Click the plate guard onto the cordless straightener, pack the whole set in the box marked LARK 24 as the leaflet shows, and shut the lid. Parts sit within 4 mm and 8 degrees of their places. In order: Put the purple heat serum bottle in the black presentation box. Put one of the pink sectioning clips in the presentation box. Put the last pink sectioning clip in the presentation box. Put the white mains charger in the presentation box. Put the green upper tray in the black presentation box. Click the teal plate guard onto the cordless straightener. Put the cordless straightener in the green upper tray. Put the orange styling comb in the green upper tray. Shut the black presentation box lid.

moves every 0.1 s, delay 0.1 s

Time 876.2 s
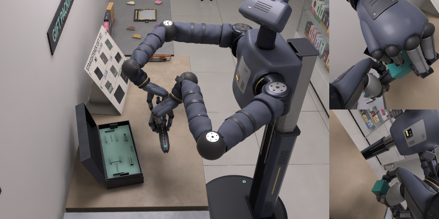C540 R494758558507593463599499516034t518523625i525572625m507571625r490543556l478541551e501708637 L497759532505596474599499515025t512473624i523434626m506432626r490458556l478459551e537720470

R499500507
R499500510t498528491
R499501510
R499501509
R499500507t502529491
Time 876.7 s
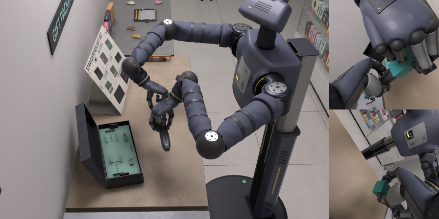C540 R493758561507592461599499516034t514522624i524572625m506571625r490543556l478541551e502708640 L497759534504597474599499514025t516473624i524434625m506433625r490457556l478459551e536720471

hold
R500500504
hold
Rt505530491
Rt504523494i499489497m500489496
R501499502501500500500t501508499i500496499m500496499
R502499501t500499500i500501500m500501500
R502499500501500500500t500498500i500502500m500502500
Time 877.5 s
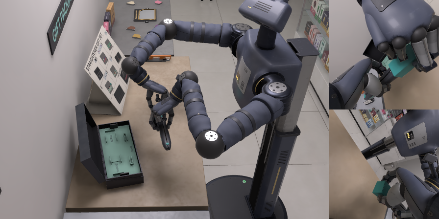C540 R493758562507592461599499515035t513521625i524571625m506571625r490543556l478541551e502708641 L497759534504597475599499514025t517474624i524434625m507433625r490457556l478459551e536720471

R501499500t500498500i500504500m500504500
Rt500497500i500504500m500504500
Rt501493500i500508500m500507500r500498504l500499504
R500500502t502495500i500505500r500499504l500499503
R500500504r500498507l501498506e501496504
